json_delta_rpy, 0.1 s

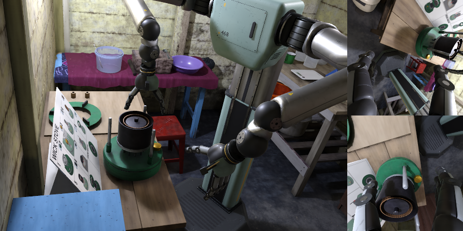R 427 -155 209, 0 4 -100, -77 63 3, 126, tips 0 -73 146, 23 73 147, 0 74 147, -23 74 147. L 543 248 224, -4 -55 -84, -7 -83 55, 126, tips 0 76 145, 23 -74 146, 0 -74 147, -23 -74 146. Base. Camera 1170 642 846, -65 -56 -52, -71 69 14

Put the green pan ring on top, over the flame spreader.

{"right": {"position": {"x": 0.2, "y": -0.9, "z": 7.8}, "grip": 0.96, "thumb": {"thumb_x": 0.0, "thumb_y": 3.3, "thumb_z": 0.7}, "index": {"index_x": 0.0, "index_y": -3.7, "index_z": 0.4}, "middle": {"middle_x": 0.0, "middle_y": -3.6, "middle_z": 0.2}, "ring": {"ring_x": 0.0, "ring_y": -3.6, "ring_z": 0.3}}}
